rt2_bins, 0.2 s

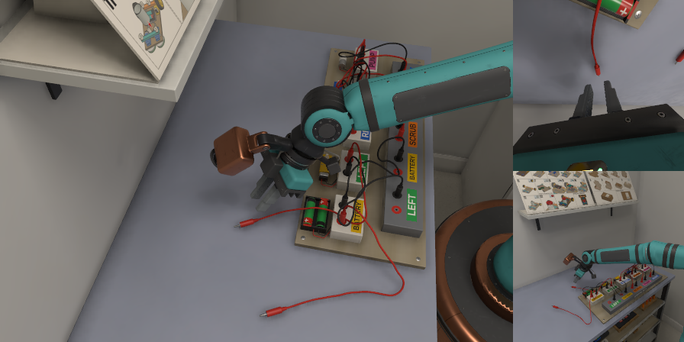R 779 38 77, 49 16 -85, -33 94 -1, 22. Camera 797 587 852, -1 -63 -78, -100 1 0

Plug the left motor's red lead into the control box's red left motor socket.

0 129 128 120 129 127 130 205
